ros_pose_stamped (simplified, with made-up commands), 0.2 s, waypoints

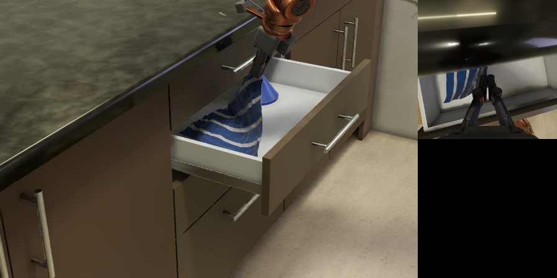R 262 652 176, 39 24 -89, 75 -65 15, 2. Camera -1191 815 779, 88 -3 -47, -4 -100 -2
pose: {position: {x: 0.2618, y: 0.6522, z: 0.1763}, orientation: {x: -0.877, y: -0.420, z: -0.234, w: 0.028}}
gripper: {position: 0.0016}

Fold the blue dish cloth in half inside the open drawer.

pose: {position: {x: 0.2598, y: 0.6534, z: 0.1850}, orientation: {x: -0.876, y: -0.421, z: -0.235, w: 0.030}}
gripper: {position: 0.0000}
